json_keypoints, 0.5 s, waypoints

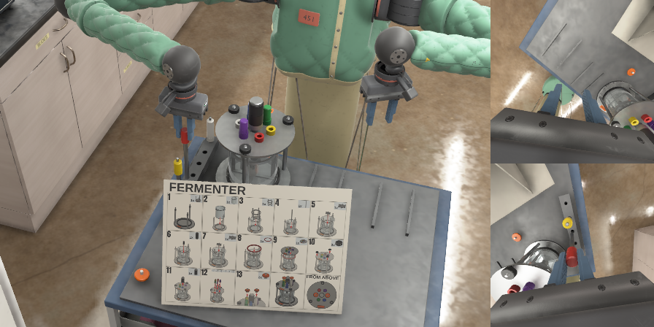R 711 -254 231, 0 0 -100, -4 -100 0, 20. L 588 211 289, 0 0 -100, 46 -89 0, 40. Base. Camera 1897 184 1304, -71 -17 -68, -25 97 2
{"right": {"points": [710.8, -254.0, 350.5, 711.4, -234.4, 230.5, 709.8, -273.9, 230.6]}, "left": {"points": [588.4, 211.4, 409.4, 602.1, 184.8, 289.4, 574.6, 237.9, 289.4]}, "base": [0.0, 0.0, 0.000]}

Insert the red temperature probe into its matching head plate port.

{"right": {"points": [674.3, -163.4, 510.1, 674.3, -153.8, 390.0, 673.5, -173.8, 390.1]}, "left": {"points": [588.6, 212.1, 409.2, 602.3, 185.5, 289.2, 574.8, 238.6, 289.2]}}
